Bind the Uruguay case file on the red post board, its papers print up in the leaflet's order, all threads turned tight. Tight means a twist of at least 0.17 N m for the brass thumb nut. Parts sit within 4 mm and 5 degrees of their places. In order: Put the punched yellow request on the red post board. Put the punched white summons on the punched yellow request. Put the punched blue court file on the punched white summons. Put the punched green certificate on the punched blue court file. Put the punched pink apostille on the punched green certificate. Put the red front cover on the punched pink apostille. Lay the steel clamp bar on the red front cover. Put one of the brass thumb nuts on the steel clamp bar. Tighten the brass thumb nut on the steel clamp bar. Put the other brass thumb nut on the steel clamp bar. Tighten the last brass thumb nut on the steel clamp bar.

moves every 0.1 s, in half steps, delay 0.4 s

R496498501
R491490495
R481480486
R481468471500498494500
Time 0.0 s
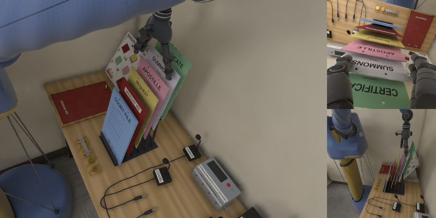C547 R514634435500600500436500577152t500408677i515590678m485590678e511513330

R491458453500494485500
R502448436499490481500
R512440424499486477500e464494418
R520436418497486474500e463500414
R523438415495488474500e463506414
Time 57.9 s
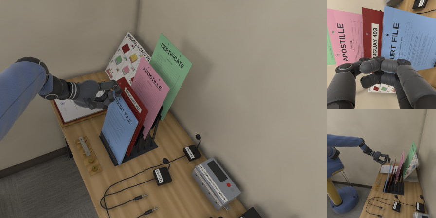C547 R486671413574551544457586474000t500483666i515475619m485475619e426587272

hold
hold
hold
hold
R496498502
R495498504
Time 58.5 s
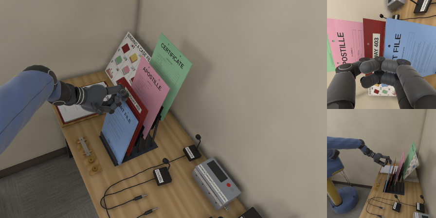C547 R489671411574550545457586474000t500483666i515475619m485475619e426587270

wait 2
R511508508501500498500
R524520515501502496500
R527526517
R521526512
R506522505500500500500
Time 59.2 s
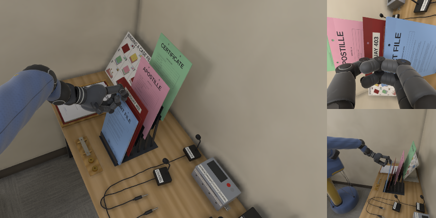C547 R490672413574550545457587474000t500483666i515475619m485475619e427588271

R496520499
R491512496501500498500t500501499
R494506495502500497500
R494504495504500495500
R491504496504500495500t500502497
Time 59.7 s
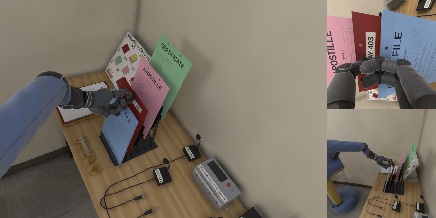C547 R495679415575549544458587474000t500483666i515475619m485475619e431592275

R491502496504500495500t500501497
R492500497502500494500
Rt500500498m500500501
Rt500497499i500501501m500500503
Rt500494499
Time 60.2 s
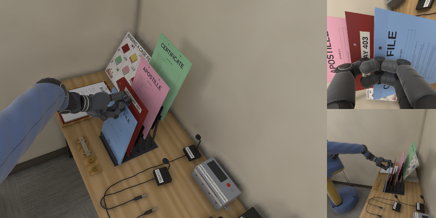C547 R493681414577546545461589477000t500484664i515475619m485475619e432593274

Rt500494499m500501504
Rt500511496
Rt500518495m500502502
Rm500502501
Ri500499500m500502500
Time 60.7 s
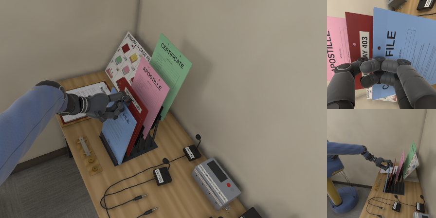C547 R493682414578544545463590477000t500478663i515475619m485474620e432594274

Rt500509494i500499499m500500499
Ri500498499m500498499
Rm500497500
hold
hold
hold
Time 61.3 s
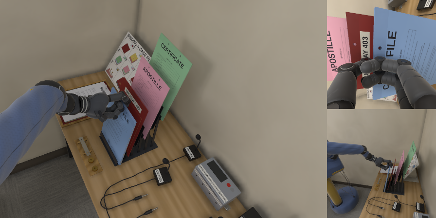C547 R493681414577544545463590477000t500487663i515475619m485476618e432594274

R495486504501500498500
R493474507
R488468513
R481470523501500498500
R472480539
R465490556
R453498575
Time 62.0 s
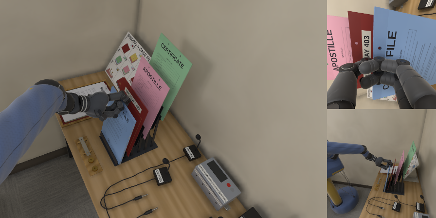C547 R492679415578543546463590477000t500488663i515474618m485474617e432593274

R446498585
R444494585500502500500
R447494580
R452496574
R456496567
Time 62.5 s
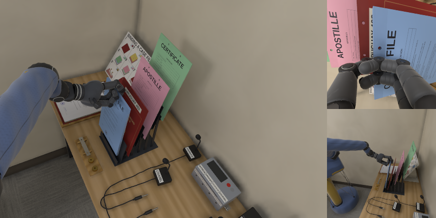C547 R483676429578543546464590477000t500489663i515474617m485473617e440594293

R458494561e536560587
R463494552e532564575
R471494541e520546561
R474494536e509520553
R474494533e500502552
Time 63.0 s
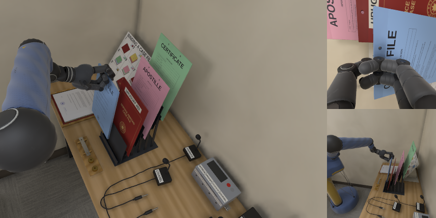C547 R471676450578543546463590477000t500489663i515473617m485473617e449603320

R474494533e492484549
R473494535e482464549
R471496536e471444553
R469494537e460432560
R467494535e461440554
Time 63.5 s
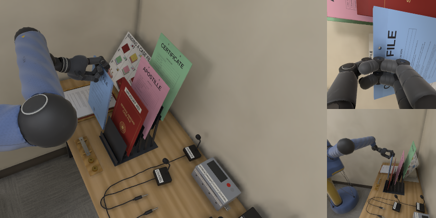C547 R464676461578543546464590478000t500489663i515474617m485473617e450604337

R459494537
R441494541499498504500
R422496540498498506500
R408494522495498506500
R404492500494498508500
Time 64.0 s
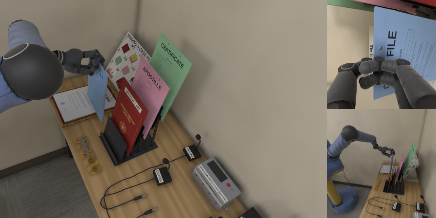C547 R456676472578542546464591478000t500489663i515474617m485473617e438585355

R417494485496498509500e440442528
R435502480497500508500e431430524
R456506486498500506500e443448521
R474512491e471478513
R490508493498500503500e495496504
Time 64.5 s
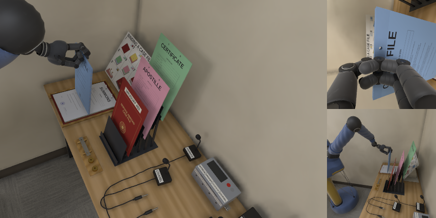C547 R435676479575547546460588475000t500489663i515474617m485473617e422570372

Re508506496
hold
hold
hold
R496494499499500502500
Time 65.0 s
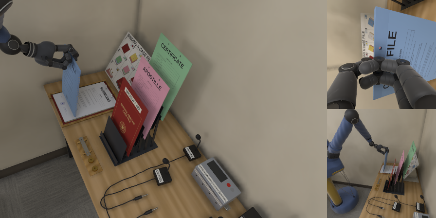C547 R427679476574549545458587474000t500489663i515474618m485473617e412561376

hold
hold
R498496496
hold
R496496495
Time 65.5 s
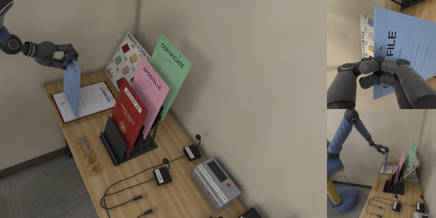C547 R426679476574550545457586474000t500488663i515474618m485474617e412562375

R497494493
hold
hold
hold
R496500499498500503500
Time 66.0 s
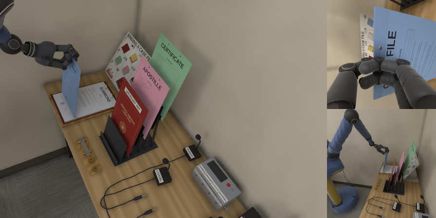C547 R427679476574550545457586474000t500488663i515474617m485473617e412562375

R493504500497500508500
R493506500496498509500
R497508500495498511500
R510512507493500513500
R527514517491500516500
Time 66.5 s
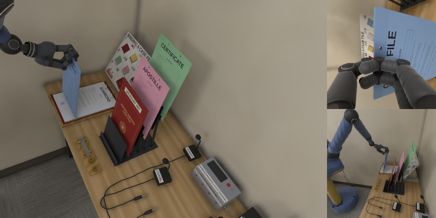C547 R427680476573552545456586473000t500488663i515474618m485473617e414562374

R543518529488500521500
R560526536485500524500
R570538543484498526500
R573550545483498530500
R572558544482500532500
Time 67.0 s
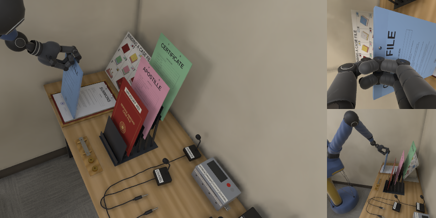C547 R430684479566562541447578468000t500487663i515473617m485473616e423570368

R567560541482500532500
R559564535482500532500
R551570529482500532500
R538572523482498532500
R528572515482498532500
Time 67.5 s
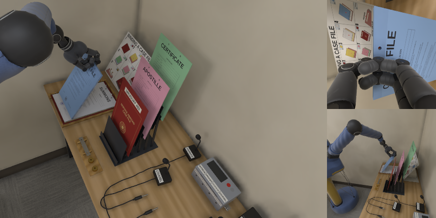C547 R449697491547583529429555457000t500488663i515473617m485473616e434585369

R520572510483500530500
R514572508483500530500
R511570505483500530500
R508566503486500527500
R504556501488500523500
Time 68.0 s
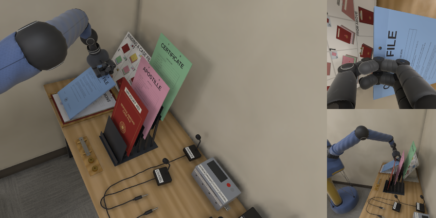C547 R460716497523596514418527449000t500488663i515473617m485473617e435595380

R501544498490500517500
R500530497493500513500
R498518496496500509500
R498506496
hold
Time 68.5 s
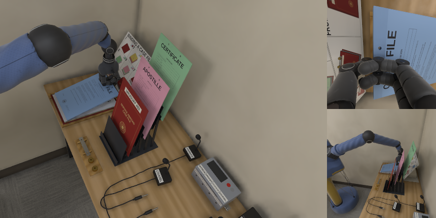C547 R462737498495600498415495448000t500489662i515473616m485473616e431608401

hold
hold
hold
R497496498501500498500
hold
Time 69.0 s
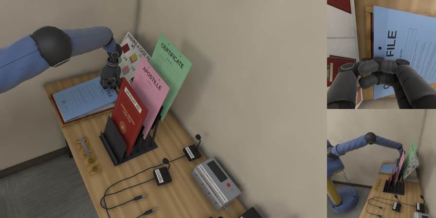C547 R462741498490599495415489448000t500488663i515473616m485473617e430611403

hold
R498494499
hold
hold
R500494500
hold
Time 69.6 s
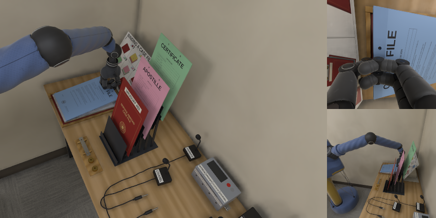C547 R462741498490599495415489448000t500489662i515473616m485473617e431611403

R498494499
R497494498
hold
R495496496499502502500
R493502493499504504500
R491506491499504504500
R495506494499502504500
R497504498498500503500
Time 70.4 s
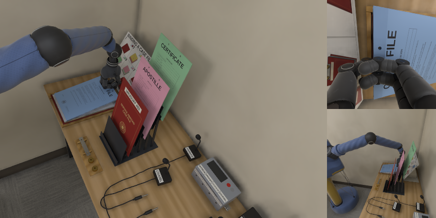C547 R462741498490599495415489449000t500489663i515473616m485473617e430611404

R497504498498500503500
R497502498
R497506498499500504500
R500508497
R500504497499500502500
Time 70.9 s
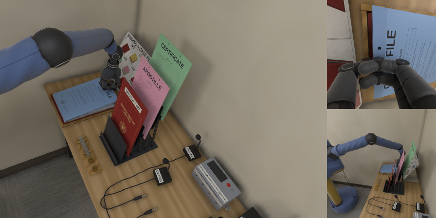C547 R461744498486599493415484450000t500489662i515473616m485473617e430613405

hold
hold
hold
hold
hold
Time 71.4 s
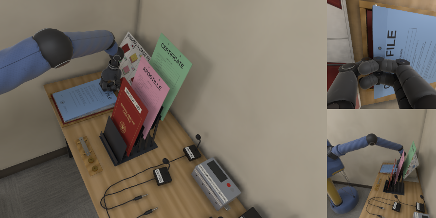C547 R461745498484598492415482450000t500489663i515473616m485473617e430615407

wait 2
Rt500490503i500503505m500503504
Rt500489502i500504508m500505506
Rt500492500i500505509m500506507
R497496498500500500500t500492499i500502503m500501501
Rt500494499i500499497m500498498
Rt500497499i500497493m500497497
Rt500505498i500497495
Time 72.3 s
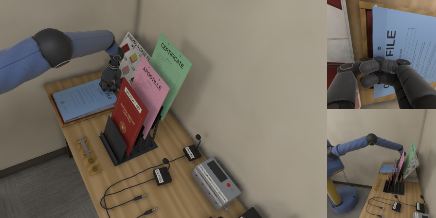C547 R461745497484598492415482450000t500482665i515475620m485475620e430615406

Rt500513496i500499498
Rt500518494m500499499
Rt500518494i500500501
Rt500517493
Rt500513494i500500502m500499499
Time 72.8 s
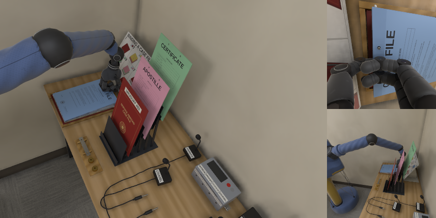C547 R461745497484598492415482450000t500476664i515474618m485475620e430615407

Rt500508495i500500503
R500494497502500497500t500503497
R501494498506500492500t500498498i500500504
R503494500505500489500t500495499m500500501
R503496500505498489500
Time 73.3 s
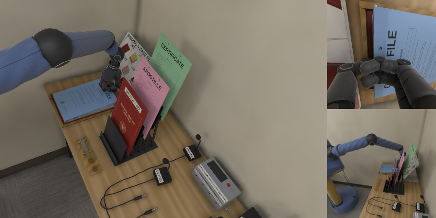C547 R461745497484598492415482450000t500488663i515475618m485475619e430615407

R502498501505498489500t500500498i500501500
R504496501507500490500t500499498i500502498
R504496501507500490500t500498498
R504496501507500490500t500497498i500502498m500501500
R504496501505498489500t500499498i500501500
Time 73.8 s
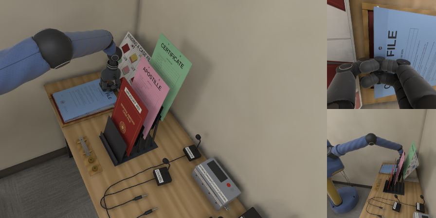C547 R462745498491599495415490449000t500482664i515474620m485474619e431613403

R503496500505498489500t500503497i500499501
R500494500505500489500t500508496
R501496498505500489500t500506499e508512496
R503498500507500490500t500503501
R503498500507500490500t500500503
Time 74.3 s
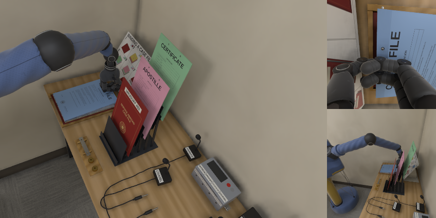C547 R464746499499600500414499448000t500479662i515476617m485475619e433612400

R504486501505498489500t500499503
R500472500507498487500t500499503
R497452498510500483500t500499502
R492434494512500479500t500499502
R485412489514500478500
